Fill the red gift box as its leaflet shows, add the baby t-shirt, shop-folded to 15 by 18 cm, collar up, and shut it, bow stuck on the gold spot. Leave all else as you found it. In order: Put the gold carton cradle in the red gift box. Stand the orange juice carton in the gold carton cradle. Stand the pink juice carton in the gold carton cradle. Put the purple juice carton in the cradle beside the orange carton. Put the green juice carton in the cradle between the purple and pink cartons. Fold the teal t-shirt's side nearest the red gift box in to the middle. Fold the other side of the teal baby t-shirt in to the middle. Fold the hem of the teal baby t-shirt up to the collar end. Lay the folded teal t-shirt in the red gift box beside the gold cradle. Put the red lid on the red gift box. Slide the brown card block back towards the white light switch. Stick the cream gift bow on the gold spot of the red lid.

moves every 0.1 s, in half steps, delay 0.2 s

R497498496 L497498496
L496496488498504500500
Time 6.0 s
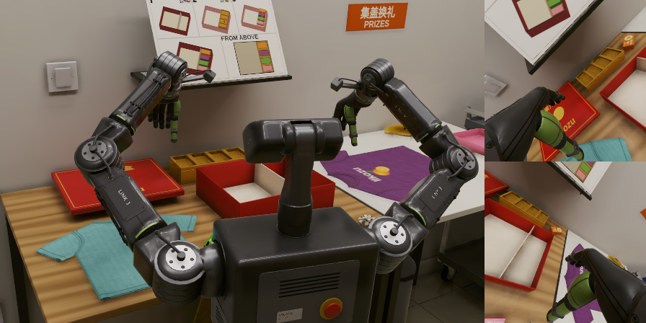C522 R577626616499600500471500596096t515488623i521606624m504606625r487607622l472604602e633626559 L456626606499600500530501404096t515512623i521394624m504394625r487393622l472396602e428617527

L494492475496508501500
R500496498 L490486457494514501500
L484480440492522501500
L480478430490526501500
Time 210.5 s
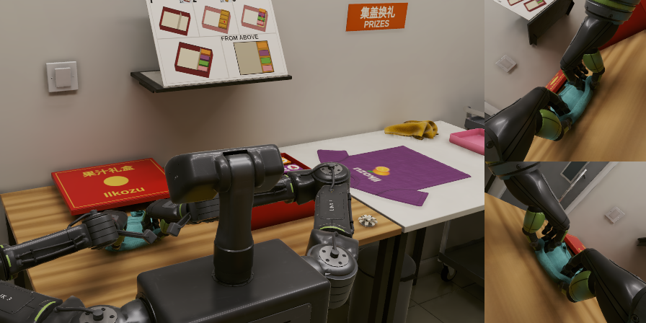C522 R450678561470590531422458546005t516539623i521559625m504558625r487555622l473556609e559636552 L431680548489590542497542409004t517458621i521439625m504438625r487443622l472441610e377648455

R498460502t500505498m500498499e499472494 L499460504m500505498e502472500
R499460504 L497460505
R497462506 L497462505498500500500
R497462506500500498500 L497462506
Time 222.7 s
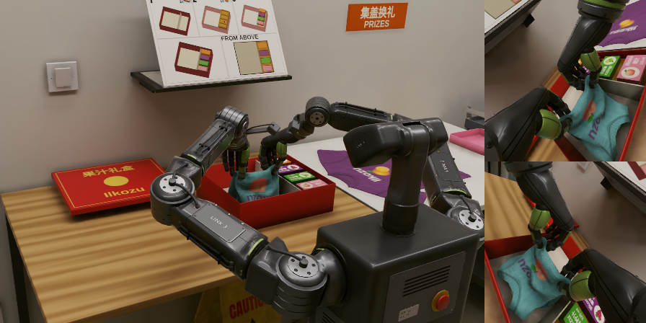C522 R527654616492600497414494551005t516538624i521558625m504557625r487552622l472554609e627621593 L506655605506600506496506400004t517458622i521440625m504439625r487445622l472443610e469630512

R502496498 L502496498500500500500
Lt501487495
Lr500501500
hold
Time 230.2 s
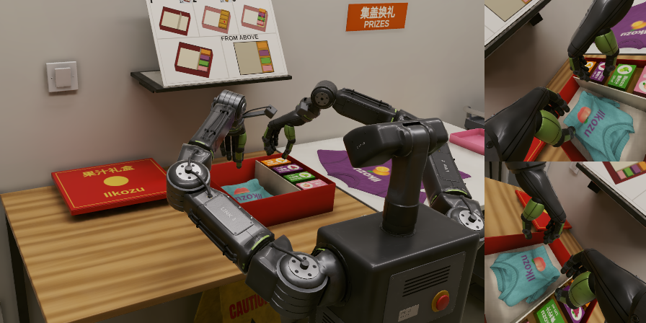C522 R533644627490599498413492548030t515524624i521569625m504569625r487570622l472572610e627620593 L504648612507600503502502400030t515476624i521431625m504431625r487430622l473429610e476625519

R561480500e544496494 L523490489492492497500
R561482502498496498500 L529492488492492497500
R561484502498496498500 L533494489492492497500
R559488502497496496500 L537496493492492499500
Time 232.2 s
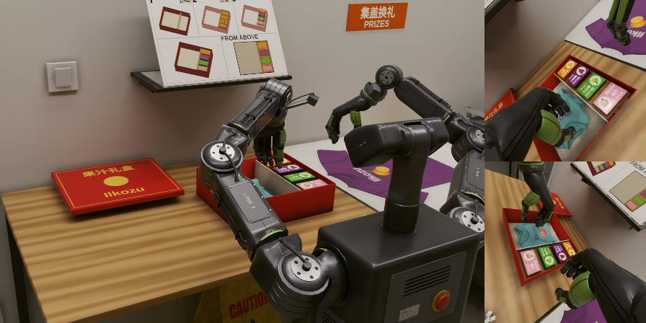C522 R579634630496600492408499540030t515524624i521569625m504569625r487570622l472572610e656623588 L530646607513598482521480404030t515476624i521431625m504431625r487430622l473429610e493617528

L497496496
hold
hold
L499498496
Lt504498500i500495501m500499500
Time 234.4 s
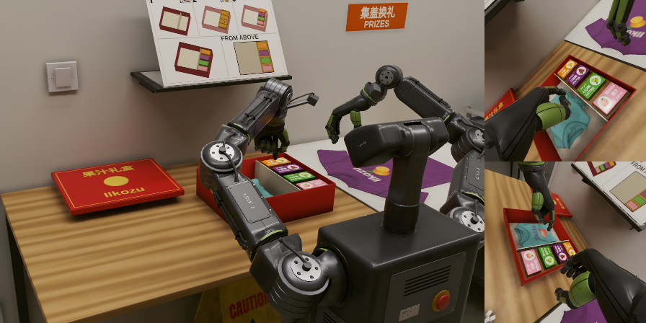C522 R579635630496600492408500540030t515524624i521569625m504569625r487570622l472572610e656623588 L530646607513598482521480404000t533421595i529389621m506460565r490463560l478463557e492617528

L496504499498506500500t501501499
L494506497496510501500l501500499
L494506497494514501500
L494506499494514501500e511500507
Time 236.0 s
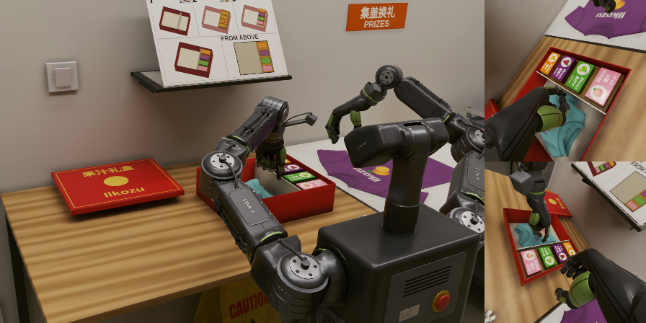C522 R579635630496600492408500540030t515524624i521569625m504569625r487570622l472572610e656623588 L531661607506596473504472404000t532422595i529390621m506460564r490463559l478462555e493625531

L502534498
L500534498500498500500e494512501
L499530496
L500522498
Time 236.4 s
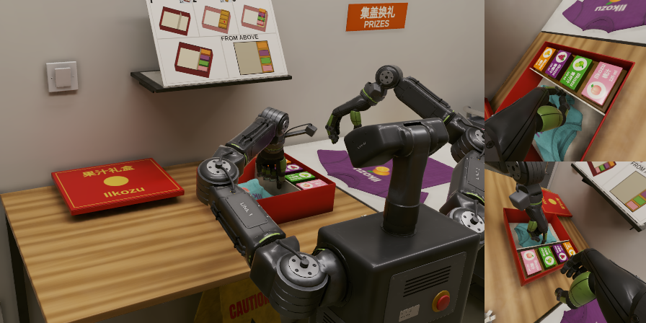C522 R579635630496600492408500540030t515524624i521569625m504569625r487570622l472572610e656623588 L532669607506596473504472404000t532422595i529390621m506460564r490463559l478462555e491629532

L500514498
hold
hold
L499496496
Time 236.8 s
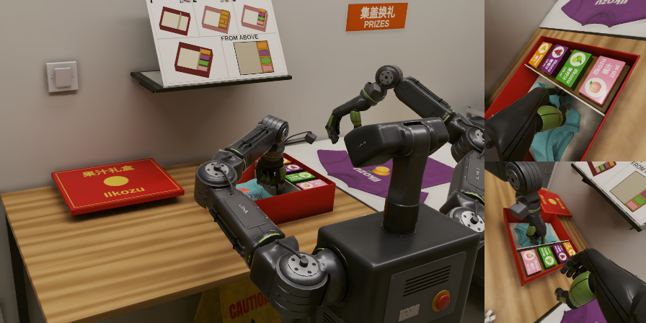C522 R579635630496600492408500540030t515524624i521569625m504569625r487570622l472572610e656623588 L532673607507596472505472404000t532422595i529390621m506460564r490463559l478462555e490630532

hold
L500500498
L498508498
L498512498
L498512498
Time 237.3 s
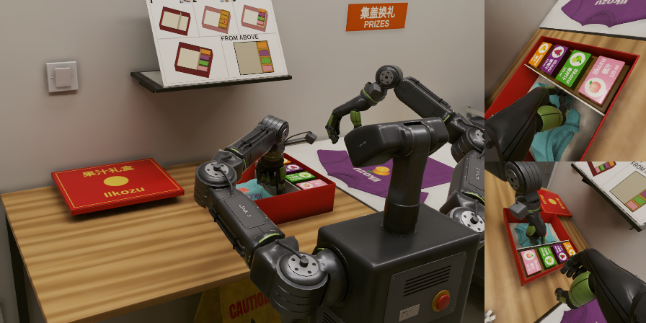C522 R579635630496600492408500540030t515524624i521569625m504569625r487570622l472572610e656623588 L532673607507596473505472404000t532422595i529390621m506460564r490463559l478462555e490631532

L500512498
L500510498
L499506496
L497502496
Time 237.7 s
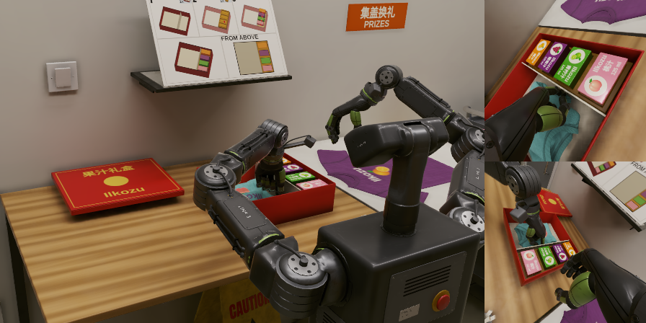C522 R579635630496600492408500540030t515524624i521569625m504569625r487570622l472572610e656623588 L532676608507596473505472404000t532422595i529390621m506460564r490463559l478462555e489632532

L495498495
L493498493
L491498493
L489498493
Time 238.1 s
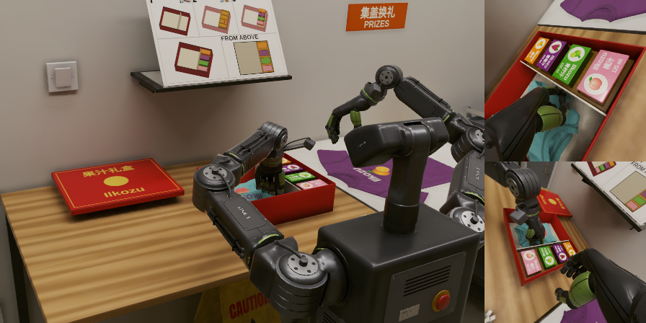C522 R579635630496600492408500540030t515524624i521569625m504569625r487570622l472572610e656623588 L531677607507596473505472404000t532422595i529390621m506460564r490463559l478462555e488633531

L489496491
L489496491
L489498491
L491498493
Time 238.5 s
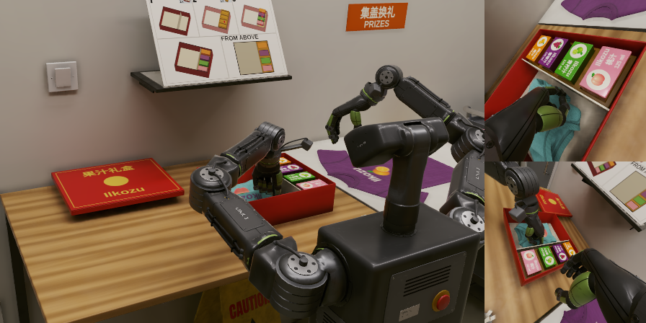C522 R579635630496600492408500540030t515524624i521569625m504569625r487570622l472572610e656623588 L529677606507596473505472404000t532422595i529390621m506460564r490463559l478462555e487633531

L493498495
hold
L497498496
hold
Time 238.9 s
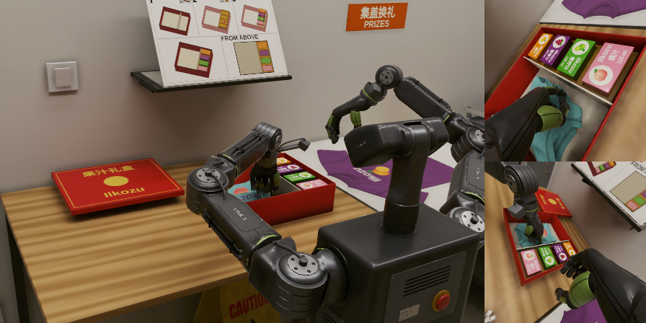C522 R579635630496600492408500540030t515524624i521569625m504569625r487570622l472572610e656623588 L527677605507596473504472404000t532422595i529390621m506460564r490463559l478462555e485633530

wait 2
L502488498
L504478499
L506468501
L506462499
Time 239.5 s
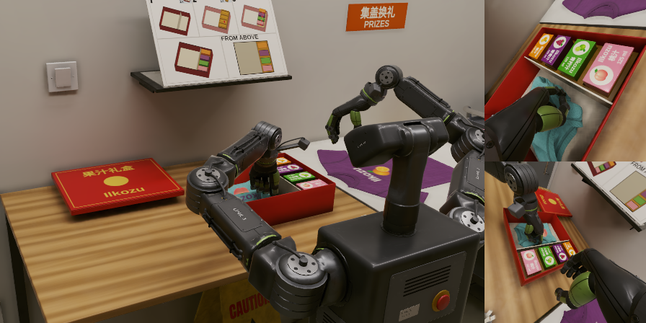C522 R579635630496600492408500540030t515524624i521569625m504569625r487570622l472572610e656623588 L527676605507596473505472404000t532422595i529390621m506460564r490463559l478462555e485633529

L506458499e516472502
L504456499e514476498
L502456498e512480498
L499456496
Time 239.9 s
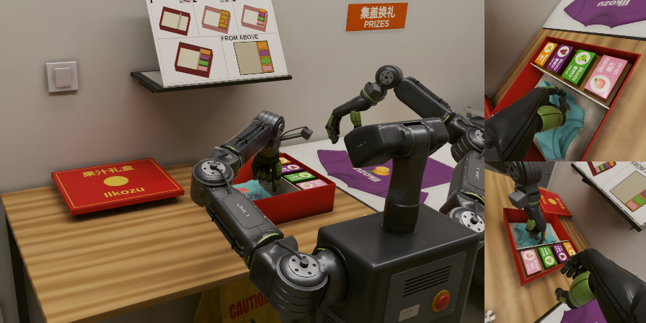C522 R579635630496600492408500540030t515524624i521569625m504569625r487570622l472572610e656623588 L529667606507596473505472404000t532422595i529390621m506460564r490463559l478462555e489627530

L497456496
L497458496
L495460495
L491458491
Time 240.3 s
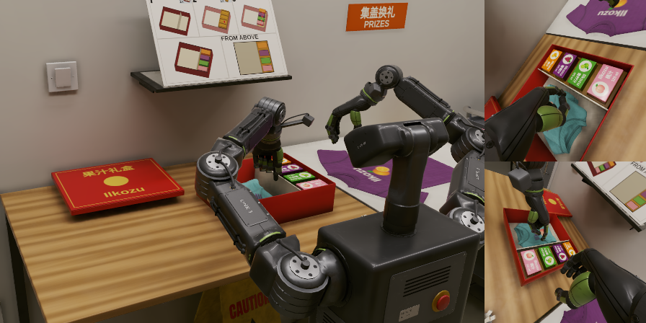C522 R579635630496600492408500540030t515524624i521569625m504569625r487570622l472572610e656623588 L529659606507596473505472404000t532422595i529390621m506460564r490463559l478462555e490624530

L488458489
L489460491
L491466493
L493476493500502500500
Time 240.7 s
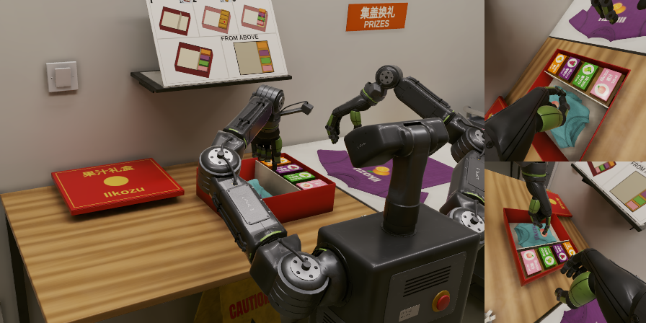C522 R579635630496600492408500540030t515524624i521569625m504569625r487570622l472572610e656623588 L527651605507596473505472404000t532422595i529390621m506460564r490463559l478462555e492621529

L495486495
hold
hold
hold
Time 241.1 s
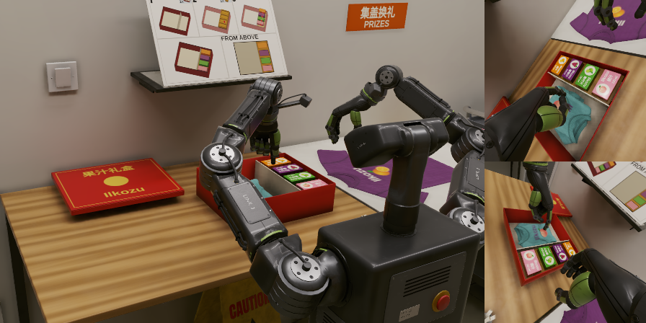C522 R579635630496600492408500540030t515524624i521569625m504569625r487570622l472572610e656623588 L526646604506596472504472404000t532422595i529390621m506460564r490463559l478462555e493618529

L508518513
L518538526
L521556523
L518564516e499528508
L509568507e491528505
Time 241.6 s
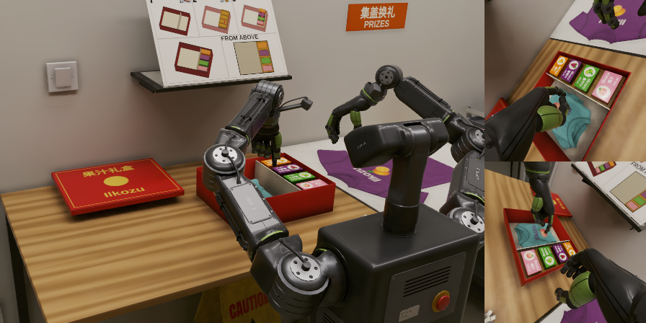C522 R579634630496600492408500540030t515524624i521569625m504569625r487570622l472572610e656623588 L527650607506596472504472404000t532422595i529390621m506460564r490463559l478462555e495621531

L502566502
L502562500
L502556500
L500544500502498500500
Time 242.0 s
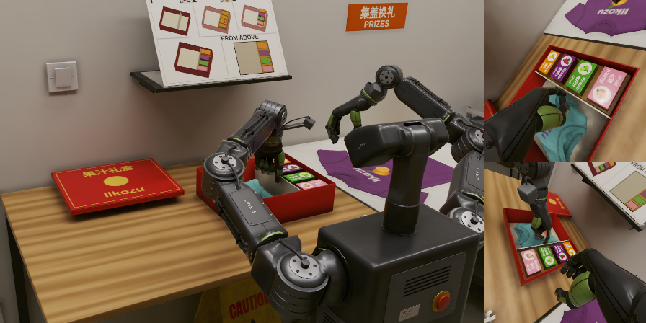C522 R579635630496600492408500540030t515524624i521569625m504569625r487570622l472572610e656623588 L530665610506596472504472404000t532422595i529390621m506460564r490463559l478462555e493627533

L498532498
L499520496
L499514496
L497506496
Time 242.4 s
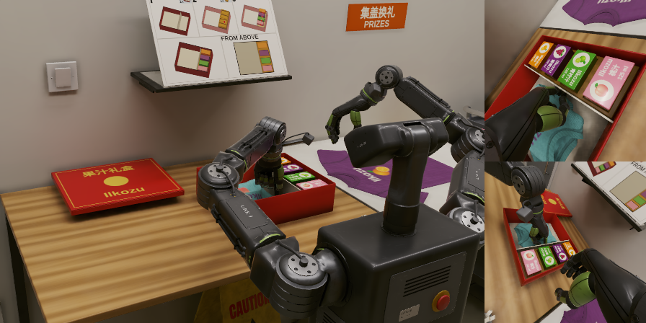C522 R579635630496600492408500540030t515524624i521569625m504569625r487570622l472572610e656623588 L530675610507596473505473404000t532422595i529390621m506460564r490463559l478462555e491632533

L495500495
L493498493
L488496489
L486496488
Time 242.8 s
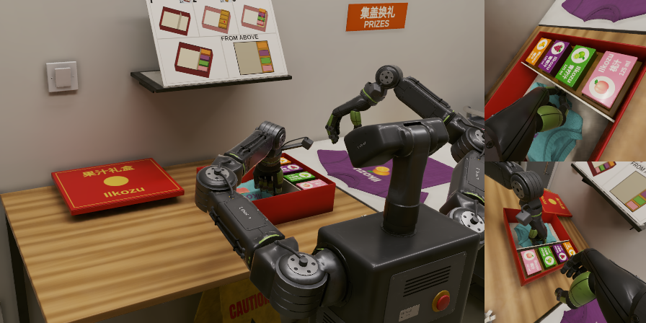C522 R579635630496600492408500540030t515524624i521569625m504569625r487570622l472572610e656623588 L530678610507596473505473404000t532422595i529390621m506460564r490463559l478462555e490634532

L486498488
L486498488
L486498488
L488498488e491494493
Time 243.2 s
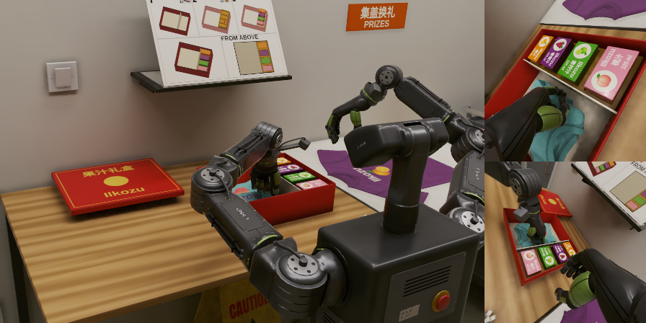C522 R579635630496600492408500540030t515524624i521569625m504569625r487570622l472572610e656623588 L528677608507596473505473404000t532422595i529390621m506460564r490463559l478462555e487634531

L488498489
L488496489
L490498489
L493498493
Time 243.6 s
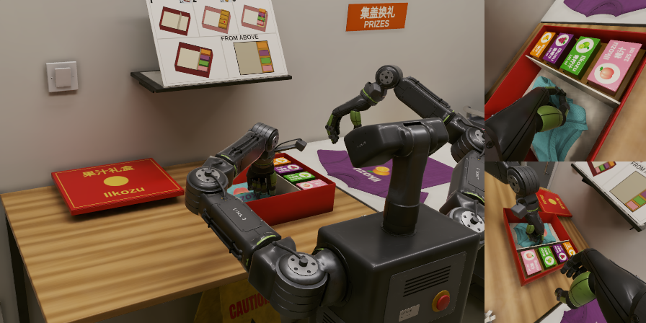C522 R579635630496600492408500540030t515524624i521569625m504569625r487570622l472572610e656623588 L525677606507596473505473404000t532422595i529390621m506460564r490463559l478462555e485633529

L495496495
L497490496
L500486498
L504482499
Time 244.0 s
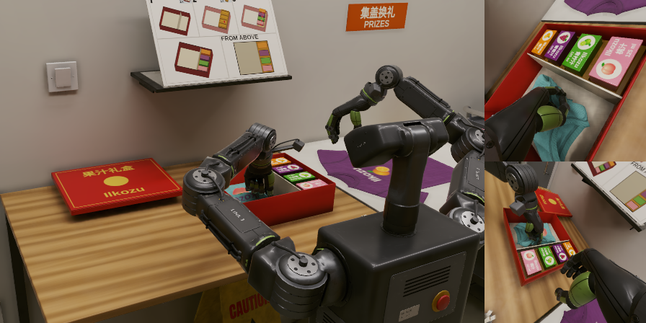C522 R579635630496600492408500540030t515524624i521569625m504569625r487570622l472572610e656623588 L524677605507596473505473404000t532422595i529390621m506460564r490463559l478462555e483633528

L506478501
L510472503
L517466506
L515454504
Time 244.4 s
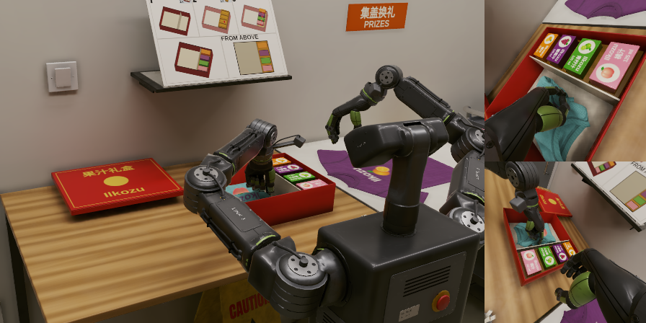C522 R579635630496600492408500540030t515524624i521569625m504569625r487570622l472572610e656623588 L524674605507596473505473404000t532422595i529390621m506460564r490463559l478462555e484632528

L508444501
L501436496
L495432493
L492430489e515462494
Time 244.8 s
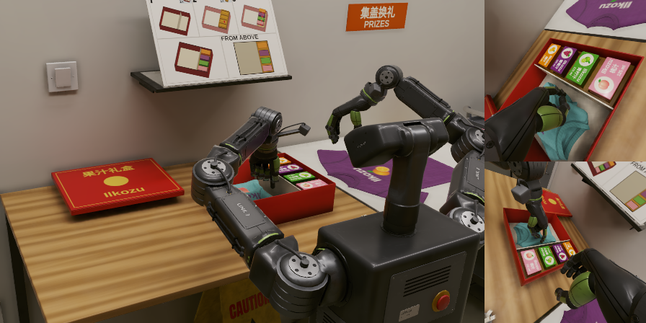C522 R579635630496600492408500540030t515524624i521569625m504569625r487570622l472572610e656623588 L527665607507596473505473404000t532422595i529390621m506460564r490463559l478462555e489627530

L492434487500502500500
L492450489
L495470491
L497486494
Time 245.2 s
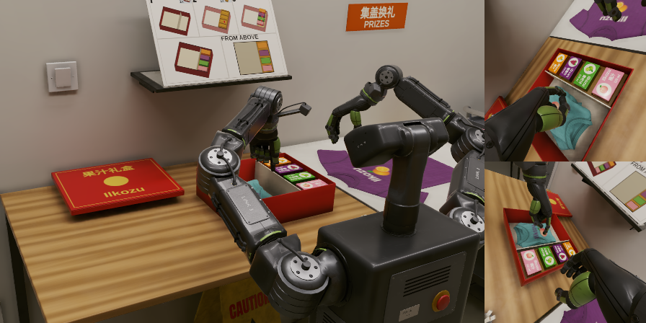C522 R579634630496600492408500540030t515524624i521569625m504569625r487570622l472572610e656623588 L526651605507596473505473404000t532422595i529390621m506460564r490463559l478462555e492620529

hold
hold
hold
R488498489500500498500 L486494490504496497500
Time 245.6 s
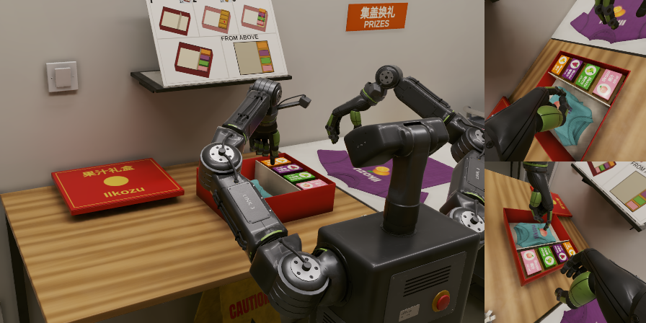C522 R579635630496600492408500540030t515524624i521569625m504569625r487570622l472572610e656623588 L525647605506596473504473404000t532422595i529390621m506460564r490463559l478462555e492618528

R475498481500498498500 L471492484505492493500
R458500472501496496500 L452490476509486489500
R449502465501494496500 L441490470512484488500
R444502461501492496500e470486504 L435488467514482488500e434510445
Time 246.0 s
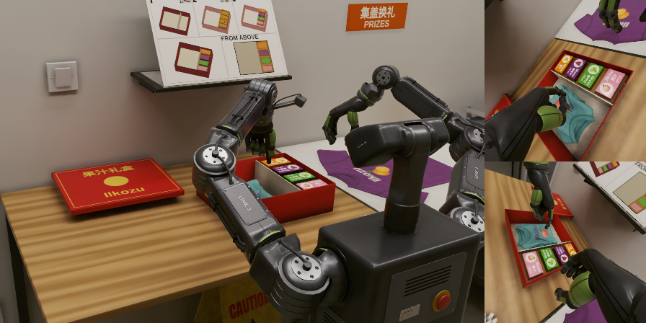C522 R574635627498600492408501538030t515524624i521569625m504569625r487570622l472572610e654622589 L520646602512597477509476403000t532422595i529390621m506460564r490463559l478462555e485619524

R446502463501494496500i500501500m500501500 L437488468514482486500e440510444
R448502463501494496500 L439486468512482486500
R448504463499494496500 L441488468512484486500
R446506463499492496500 L441490470512484486500
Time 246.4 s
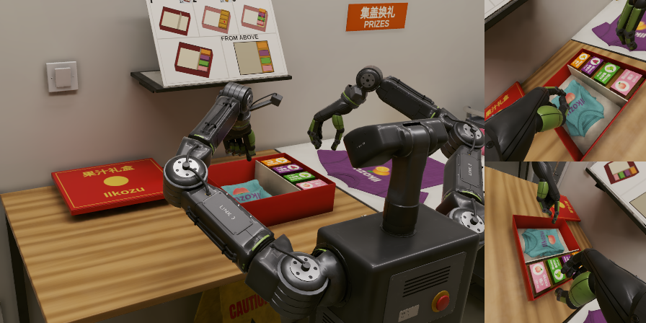C522 R564636621501600493406504534031t515524624i521570625m504570625r487570622l472572610e649620590 L509644597522597488518484403000t532422595i529390621m506460564r490463559l478462555e475621515

R444506463501492496500 L441492470512484486500
R445508465501494496500 L448494473512486488500
R445510465501494496500e454486500 L454500476511488488500
R445512465501494496500e453486498 L461502479509488489500
